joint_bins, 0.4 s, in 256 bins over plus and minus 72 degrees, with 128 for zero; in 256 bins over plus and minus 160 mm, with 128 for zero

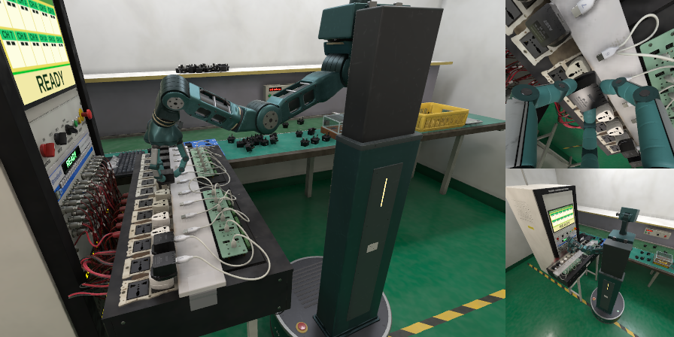R joints -100 65 54 -40 -100 -117, 48 607 217, 0 7 -100, -91 -42 -3, 35, tips 0 -28 151, 21 12 151, -22 13 151. Torso joints 590. Base. Camera -689 645 540, 84 -35 -41, -39 -92 -2

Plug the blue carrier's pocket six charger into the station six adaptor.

130 127 124 129 134 129 35 128 127 129 128 128 129 128 128 129 128 128 128 128
